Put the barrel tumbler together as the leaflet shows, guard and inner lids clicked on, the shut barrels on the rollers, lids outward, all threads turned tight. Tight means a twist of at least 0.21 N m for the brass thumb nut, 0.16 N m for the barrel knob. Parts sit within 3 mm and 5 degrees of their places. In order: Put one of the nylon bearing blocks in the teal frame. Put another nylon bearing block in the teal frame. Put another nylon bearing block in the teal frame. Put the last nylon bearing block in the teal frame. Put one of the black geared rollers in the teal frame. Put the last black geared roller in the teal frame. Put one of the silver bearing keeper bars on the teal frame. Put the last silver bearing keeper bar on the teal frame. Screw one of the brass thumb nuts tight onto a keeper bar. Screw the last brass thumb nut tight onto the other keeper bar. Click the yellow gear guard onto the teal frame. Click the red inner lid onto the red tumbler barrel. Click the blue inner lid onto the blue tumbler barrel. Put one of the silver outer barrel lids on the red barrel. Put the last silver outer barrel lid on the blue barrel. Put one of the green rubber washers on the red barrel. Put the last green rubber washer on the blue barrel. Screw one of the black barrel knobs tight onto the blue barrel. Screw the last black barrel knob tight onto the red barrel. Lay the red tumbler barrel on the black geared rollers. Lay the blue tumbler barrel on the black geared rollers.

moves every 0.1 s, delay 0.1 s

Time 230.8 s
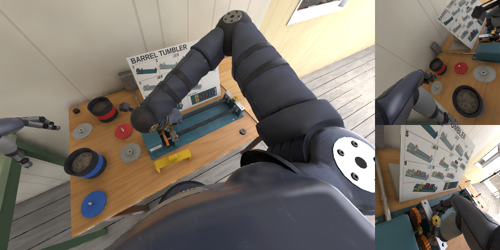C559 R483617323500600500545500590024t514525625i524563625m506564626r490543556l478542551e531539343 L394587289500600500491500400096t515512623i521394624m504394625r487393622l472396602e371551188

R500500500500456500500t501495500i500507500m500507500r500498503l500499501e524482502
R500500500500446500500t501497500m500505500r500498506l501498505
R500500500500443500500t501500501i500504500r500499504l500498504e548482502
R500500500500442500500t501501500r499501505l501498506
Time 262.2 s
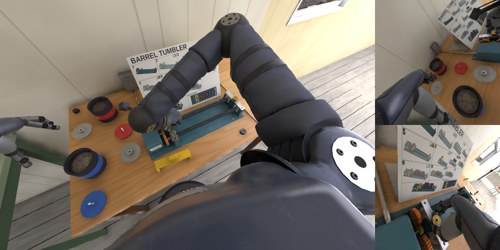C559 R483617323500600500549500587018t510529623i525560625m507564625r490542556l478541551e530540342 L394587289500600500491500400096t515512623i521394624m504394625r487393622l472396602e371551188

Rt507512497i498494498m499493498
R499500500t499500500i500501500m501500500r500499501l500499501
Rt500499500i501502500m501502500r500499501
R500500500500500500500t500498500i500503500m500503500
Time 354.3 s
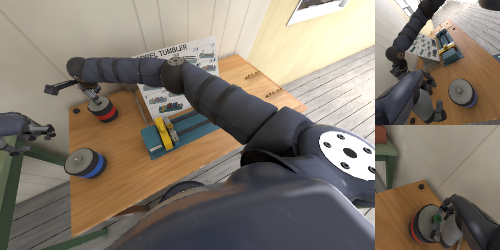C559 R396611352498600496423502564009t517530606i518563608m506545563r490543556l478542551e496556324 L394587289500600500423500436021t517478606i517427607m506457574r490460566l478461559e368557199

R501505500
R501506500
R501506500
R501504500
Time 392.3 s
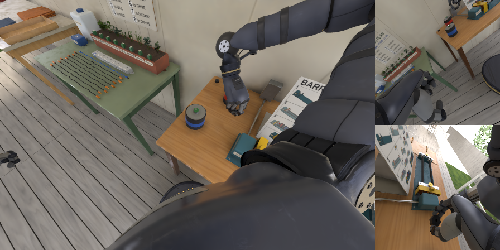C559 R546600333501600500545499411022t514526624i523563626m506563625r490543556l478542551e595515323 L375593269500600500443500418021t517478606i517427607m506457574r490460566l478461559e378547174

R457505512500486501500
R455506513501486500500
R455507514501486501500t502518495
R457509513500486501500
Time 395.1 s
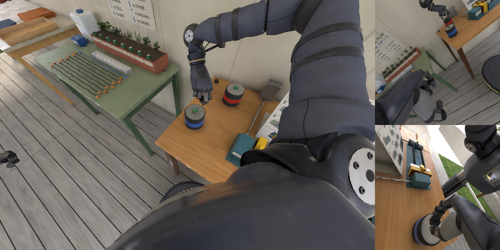C559 R520601348499600501523501403022t515526624i523563626m506563625r490543556l478542551e573525338 L375592269500600500443500418021t517478606i517427607m506457574r490460566l478461559e377546174

R520500510499540499500e548544487
R519498511500540500500e537502482 Le500496500
R522502509499540500500e531484478
R518498509501540500500e546539476
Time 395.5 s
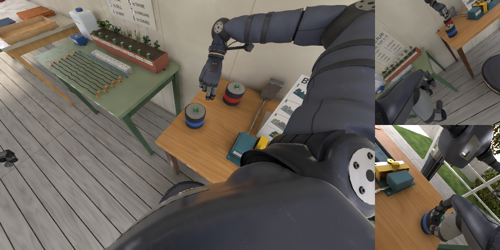C559 R529599352500600500462500407022t515526624i523563626m506563625r490543556l478542551e592532332 L375591269500600500443500418021t517478606i517427607m506457574r490460566l478461559e377548174

R519502507500540500500e543527473 Le500501500
R525498512500544499500e537493467
R521497511500541500500e538533467
R519502507500539500500e537550466 Le500501500
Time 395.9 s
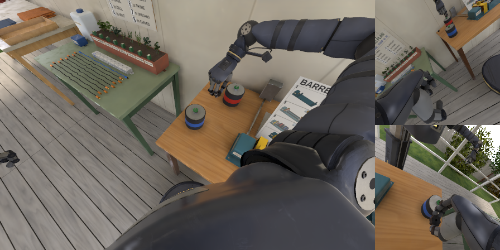C559 R536600356500600500417500444022t515526624i523563626m506563625r490543556l478542551e608534320 L375592269500600500443500418021t517478606i517427607m506457574r490460566l478461559e377547174

R525497511500546499500
R522496511501541500500
R511500504500523501500
hold
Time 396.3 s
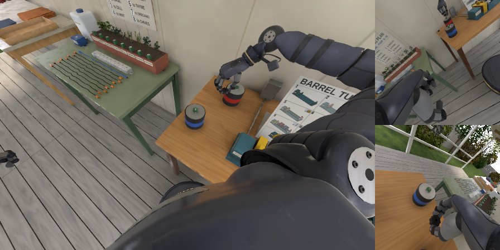C559 R545600360500600500400500499022t515526624i523563626m506563625r490543556l478542551e621548306 L375592269500600500443500418021t517478606i517427607m506457574r490460566l478461559e377546175

hold
R499501501
hold
hold
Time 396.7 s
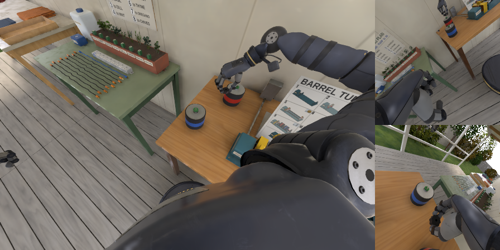C559 R545600360499600500400499501022t515526624i523563626m506563625r490543556l478542551e623549304 L375592269500600500443500418021t517478606i517427607m506457574r490460566l478461559e377546174

hold
hold
hold
hold
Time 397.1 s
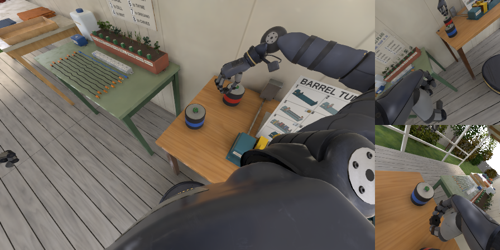C559 R545600360499600500400499501022t515526624i523563626m506563625r490543556l478542551e622549304 L375592269500600500443500418021t517478606i517427607m506457574r490460566l478461559e377546174

hold
R501499499500501500500
R502499499
R503499499
R504498499500501500500
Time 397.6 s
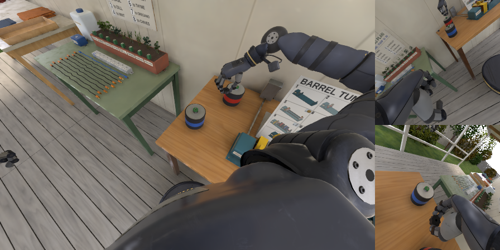C559 R546600359499600500400499502022t515526624i523563626m506563625r490543556l478542551e623550304 L375592269500600500443500418021t517478606i517427607m506457574r490460566l478461559e377546174

R505498499
R505499499500501499500
R505499498
R505498498500501500500
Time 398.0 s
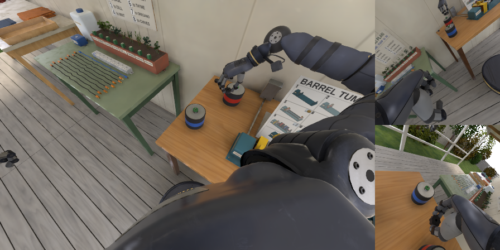C559 R548599359500600500400500503022t515526624i523563626m506563625r490543556l478542551e623550302 L375592269500600500443500418021t517478606i517427607m506457574r490460566l478461559e377546174

R505498498500502500500e503506493
R504499497
R502500496500501500500
R501500496
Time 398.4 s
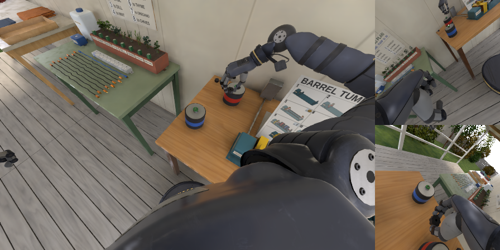C559 R550598358500600500400500505022t515526624i523563626m506563625r490543556l478542551e625551300 L375591269500600500443500418021t517478606i517427607m506457574r490460566l478461559e377546174

R499500496
R497500496
R495500495500499500500
R493500495500498500500
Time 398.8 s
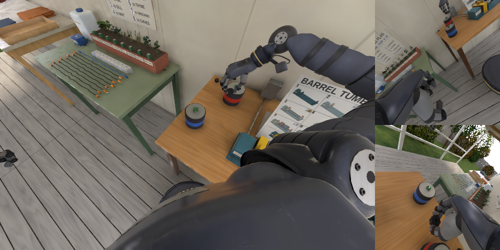C559 R549598356500600500400500506022t515526624i523563626m506563625r490543556l478542551e625552299 L375591269500600500443500418021t517478606i517427607m506457574r490460566l478461559e377546174

R490500495500497500500
R488500495500497500500
R487499496500497500500e497495506
R488499496500497500500e496494507
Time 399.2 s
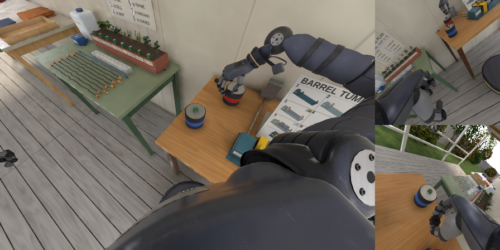C559 R545598354500600500400500502022t515526624i523563626m506563625r490543556l478542551e624551301 L375591269500600500443500418021t517478606i517427607m506457574r490460566l478461559e377546174

R489499496500496500500e496493507
R488498496500496500500e495492509
R486497496500496501500e488556511
R484497496500495501500e493490511 Le500502500
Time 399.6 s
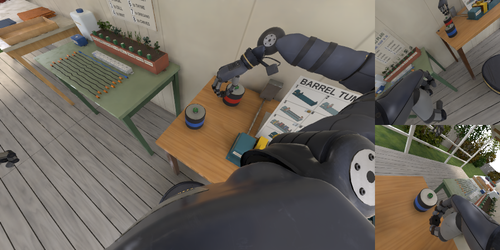C559 R540598352500600500400500496022t515526624i523563626m506563625r490543556l478542551e622549304 L375592269500600500443500418021t517478606i517427607m506457574r490460566l478461559e377546174

R482495496499494499500
R481493497501493499500
R482497495500493500500
R483494495500493501500
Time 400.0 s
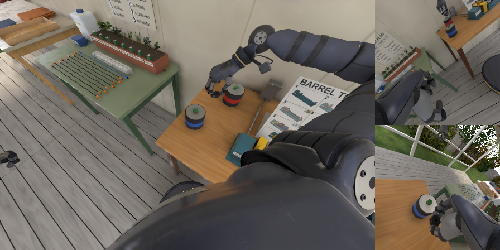C559 R532597350500600500401500488022t515526624i523563626m506563625r490543556l478542551e619544310 L375593269500600500443500418021t517478606i517427607m506457574r490460566l478461559e377547174

R484493495500494500500
R485493496500494500500
R486493497500494500500
R487494497500495500500
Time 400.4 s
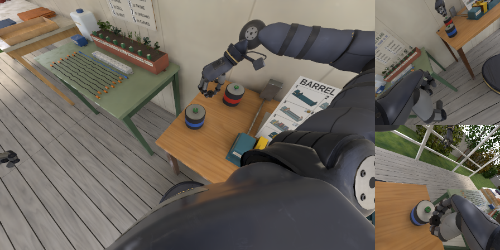C559 R525594348500600500402500478022t515526624i523563626m506563625r490543556l478542551e614540315 L375592269500600500443500418021t517478606i517427607m506457574r490460566l478461559e377547174

R489494497500495500500
R492494497500496501500
R494495497500497501500
R495496498500497500500
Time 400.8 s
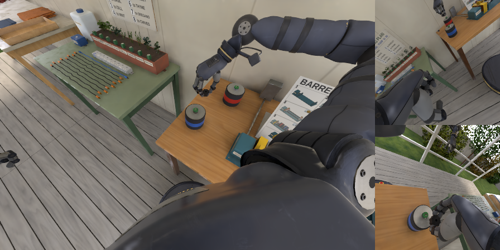C559 R520591347500600500404500471022t515526624i523563626m506563625r490543556l478542551e611536318 L375592269500600500443500418021t517478606i517427607m506457574r490460566l478461559e377547174

R496497499
R497499499500499500500
hold
hold
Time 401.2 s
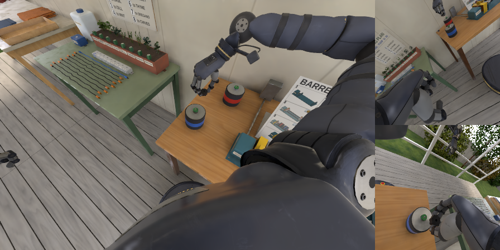C559 R518590347500600500405500468022t515526624i523563626m506563625r490543556l478542551e609535320 L375592269500600500443500418021t517478606i517427607m506457574r490460566l478461559e377547174

hold
R522502495500513500500e522511478
R542504490500526500500e543533454
R550504487500531501500e543555444
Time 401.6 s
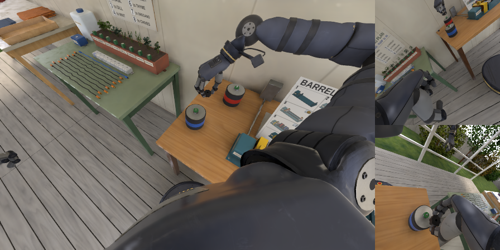C559 R525591345500600500402500481022t515526624i523563626m506563625r490543556l478542551e614537315 L375593269500600500443500418021t517478606i517427607m506457574r490460566l478461559e378547174

R547505488500530500500e531562445
R531503493500521499500
R513501497499510499500
R504501499499504499500
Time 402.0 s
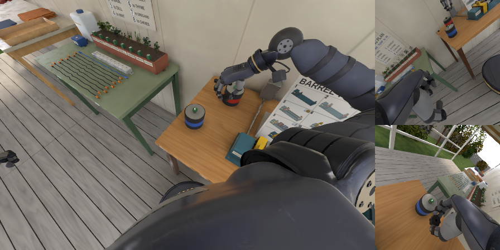C559 R540592341499600501402499517022t515526624i523563626m506563625r490543556l478542551e626559294 L375592269500600500443500418021t517478606i517427607m506457574r490460566l478461559e376547175

hold
hold
R501499500
hold
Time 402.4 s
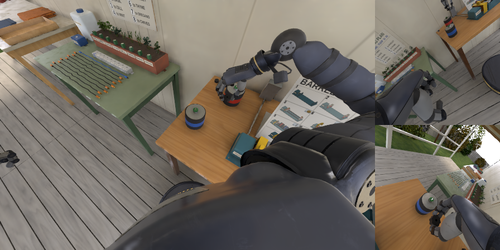C559 R542592341500600500402500520022t515526624i523563626m506563625r490543556l478542551e627561292 L375592269500600500443500418021t517478606i517427607m506457574r490460566l478461559e377547174

hold
hold
hold
hold
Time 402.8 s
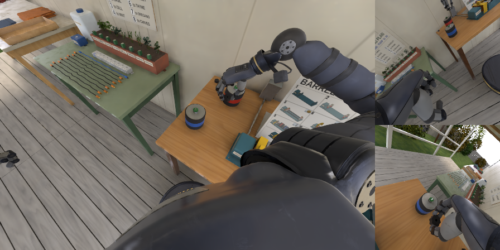C559 R542592341500600500402500519022t515526624i523563626m506563625r490543556l478542551e627561292 L375592269500600500443500418021t517478606i517427607m506457574r490460566l478461559e377547174

Re498508501
Re497514501
Re497514502
Re496516502
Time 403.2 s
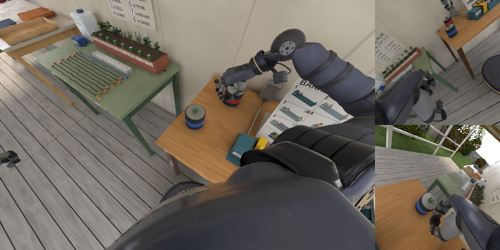C559 R542593341500600500402500519022t515526624i523563626m506563625r490543556l478542551e626565293 L375593269500600500443500418021t517478606i517427607m506457574r490460566l478461559e377547174

Re495517502
Re494517503
Re493520503
Re491523504
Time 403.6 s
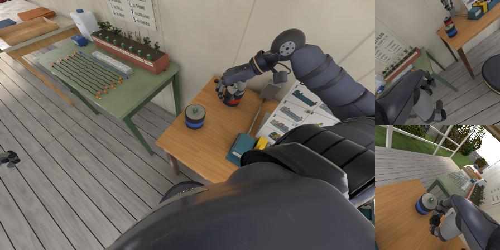C559 R542593341500600500402500519022t515526624i523563626m506563625r490543556l478542551e624571294 L375593269500600500443500418021t517478606i517427607m506457574r490460566l478461559e377547174

Re489524504
Re487525505
R489502502500494500500e487514515
R474504504500485500500e490493527
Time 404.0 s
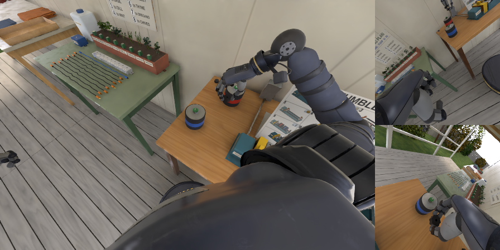C559 R541593341500600500402500518022t515526624i523563626m506563625r490543556l478542551e619582296 L375592269500600500443500418021t517478606i517427607m506457574r490460566l478461559e377547174

R468505505500480500500e489482532
R469506505500478500500e480495533
R470507504500476500500e469511534
R473507503500471501500e464515532
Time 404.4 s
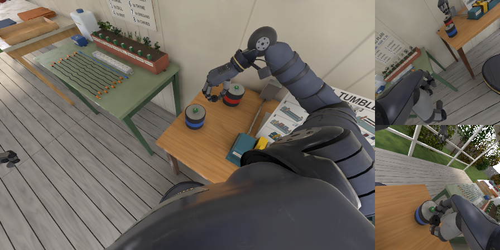C559 R528595343501600500401501487022t515526624i523563626m506563625r490543556l478542551e613579309 L375592269500600500443500418021t517478606i517427607m506457574r490460566l478461559e377547174

R477507501500467501500e462514529
R481508500500466501500
R484508500501465500500e465506524
R485508500501465500500e472494523
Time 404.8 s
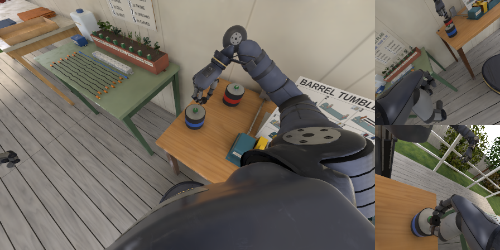C559 R518599343500600500419500442022t515526624i523563626m506563625r490543556l478542551e596586322 L375592269500600500443500418021t517478606i517427607m506457574r490460566l478461559e377547174

R486507500500465500500e476484523
R489507500500465500500e478480521
R492507499500465500500e479480519
R495506499500466500500e480479517
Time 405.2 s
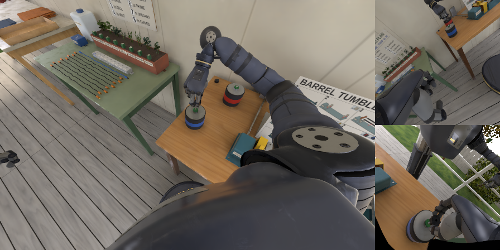C559 R513602343500600500461500408022t515526624i523563626m506563625r490543556l478542551e585580332 L375592269500600500443500418021t517478606i517427607m506457574r490460566l478461559e377547174

R497505500500466500500e481478515
R499505500500465500500e481478514
R499505500500465500500e481476513
R499504500500465500500e482470512
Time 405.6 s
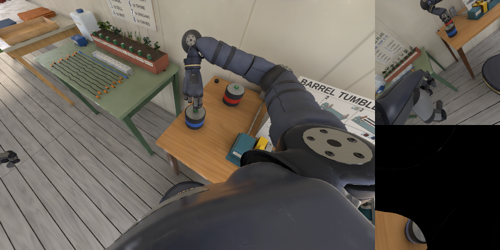C559 R512604343500600500513500401022t515526624i523563626m506563625r490543556l478542551e576570339 L375592269500600500443500418021t517478606i517427607m506457574r490460566l478461559e377546174

R500504500500465500500e484466510
R501505500500465500500e484468508
R500505500500467500500e484473506
R500503500500476500500e488479504
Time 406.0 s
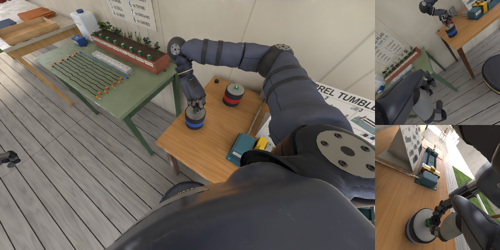C559 R512607344500600501561500421022t515526624i523563626m506563625r490543556l478542551e569558343 L375593269500600500443500418021t517478606i517427607m506457574r490460566l478461559e377547174

R500501499500487500500e494484502
R500500499500494500500
R500500500
hold
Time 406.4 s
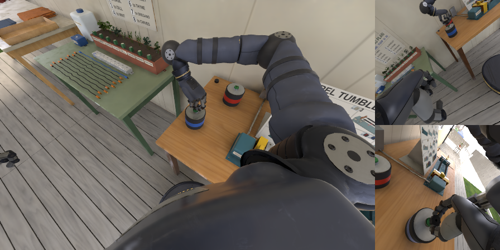C559 R512607343500600501575500434022t515526624i523563626m506563625r490543556l478542551e566550344 L375592269500600500443500418021t517478606i517427607m506457574r490460566l478461559e377547174

R500500500500500500500
R500500500
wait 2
R501504500
R502508499499499500500
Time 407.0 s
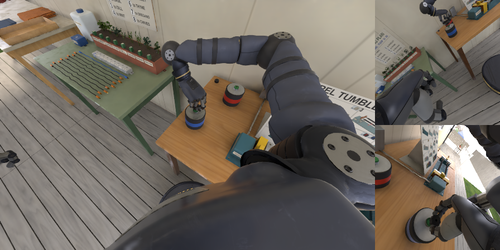C559 R512608343500600501575500434022t515526624i523563626m506563625r490543556l478542551e566551344 L375592269500600500443500418021t517478606i517427607m506457574r490460566l478461559e377547174

R501507499
R500505500
R500504500
R500504500
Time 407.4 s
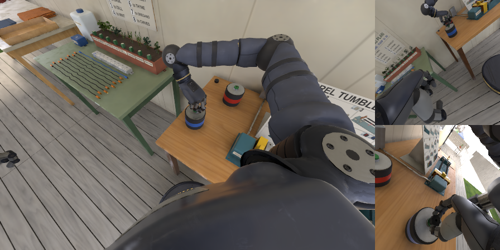C559 R512610343500600500576500435022t515526624i523563626m506563625r490543556l478542551e566552344 L375592269500600500443500418021t517478606i517427607m506457574r490460566l478461559e377547174

Rm499491497
hold
hold
R500502499t502521494i499490497
R500503499500504500500m500490496
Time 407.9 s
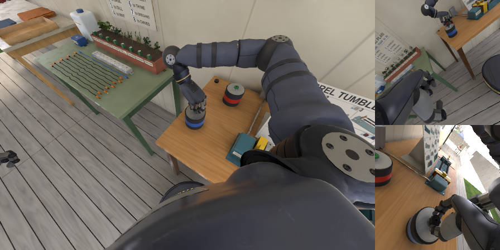C559 R512611343500600500576500435022t515526624i524563626m505563625r490543556l478542551e566553344 L375592269500600500443500418021t517478606i517427607m506457574r490460566l478461559e377547174

R500503499500523500500
R500503499500543500500t501521494
R500503500500553500500
R500503500500555500500
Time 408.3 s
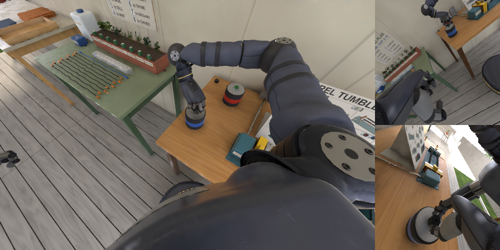C559 R512611343500600500551500414021t516526625i524563626m505562625r490543556l478542551e570554344 L375592269500600500443500418021t517478606i517427607m506457574r490460566l478461559e377547175

R500502500500555500500
R500503500500555501500e541479485
R500503500500555501500
R501502500500555501500
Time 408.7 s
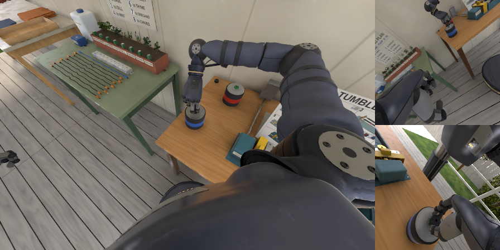C559 R511611343501600501472501404021t515526624i524562625m505562625r490543556l478542551e585552338 L375592269500600500443500418021t517478606i517427607m506457574r490460566l478461559e377547174

R501503501499555501500e542499474
R501503501499554500500
R501502501500549500500
R501503501500544501500
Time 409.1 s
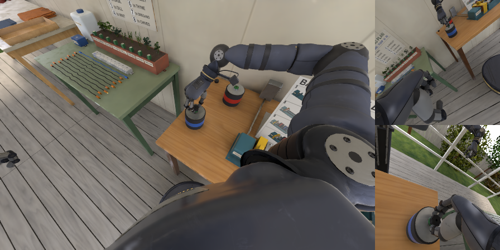C559 R511612343501600500411501455021t515526624i524562626m505563625r490543556l478542551e602550328 L375592269500600500443500418021t517478606i517427607m506457574r490460566l478461559e377547175

R501503501500541501500
R502503500500538500500
R502503500500537500500
R501503500500537500500
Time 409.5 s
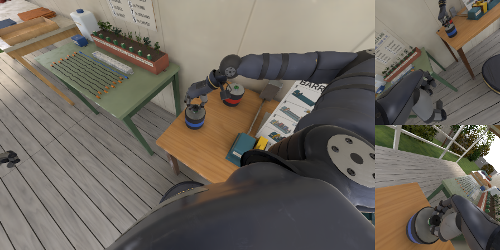C559 R511611344500600500401500515021t515526624i524562626m505563625r490543556l478542551e610549321 L375593269500600500443500418021t517478606i517427607m506457574r490460566l478461559e377547175

R502503500500537500500
R502503500499538500500
R501503500499541500500e484502516
R501503500500545499500
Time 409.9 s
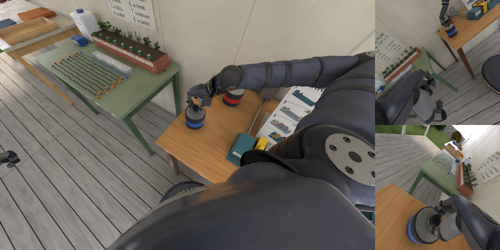C559 R511611344500600500424500565021t515527624i524563626m505563625r490543556l478542551e610551321 L375593269500600500443500418021t517478606i517427607m506457574r490460566l478461559e377547175

R502503500500549499500
R502503500500553499500e451505535
R501503500500555499500
R501503499500555499500
